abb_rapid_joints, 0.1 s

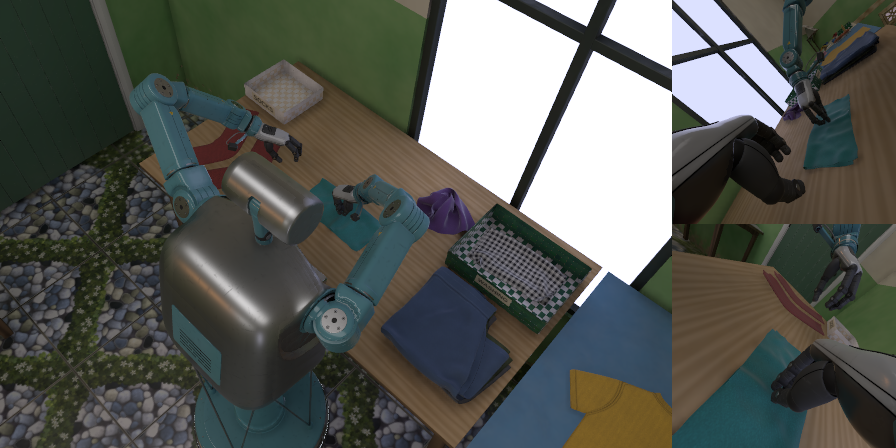R joints 115 -8 -138 72 -5 23 110, 503 116 29, 0 2 -100, 2 100 2, 0, tips 14 40 124, 21 52 126, 4 54 125. L joints -16 120 -9 108 26 31 59, 479 335 123, 20 -27 -94, -56 76 -34, 40, tips 15 -19 124, 21 -74 126, 4 -74 125. Torso joints 222. Base. Camera -347 -609 1538, 43 38 -82, 69 -72 3
T_ROB_R: MoveAbsJ [115.0,-8.4,-138.3,71.5,-5.0,23.0,110.2], vmax, fine, tool0;
T_ROB_R: g_MoveTo 0.0;
T_ROB_R: Set_thumb [14.0,39.9,124.5];
T_ROB_R: Set_index [21.4,52.4,126.3];
T_ROB_R: Set_middle [4.0,54.3,125.3];
T_ROB_L: MoveAbsJ [-16.1,119.8,-9.1,107.9,25.5,31.4,59.5], vmax, fine, tool0;
T_ROB_L: g_MoveTo 39.9;
T_ROB_L: Set_thumb [15.3,-19.2,124.4];
T_ROB_L: Set_index [21.2,-74.3,125.5];
T_ROB_L: Set_middle [3.6,-73.7,125.4];
Set_torso [222.3];
Set_base [0.0,0.0,0.0];

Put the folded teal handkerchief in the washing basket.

T_ROB_R: MoveAbsJ [114.4,-8.1,-137.4,71.2,-7.5,23.2,112.1], vmax, fine, tool0;
T_ROB_R: g_MoveTo 5.9;
T_ROB_R: Set_thumb [15.0,34.9,124.5];
T_ROB_R: Set_index [21.4,61.4,126.3];
T_ROB_R: Set_middle [4.1,59.3,125.3];
T_ROB_L: MoveAbsJ [-16.4,119.7,-9.0,107.8,25.5,31.4,59.4], vmax, fine, tool0;
T_ROB_L: g_MoveTo 40.1;
T_ROB_L: Set_thumb [15.5,-18.9,124.5];
T_ROB_L: Set_index [21.2,-74.4,125.5];
T_ROB_L: Set_middle [3.7,-73.0,125.3];
Set_base [0.0,-0.1,0.0];
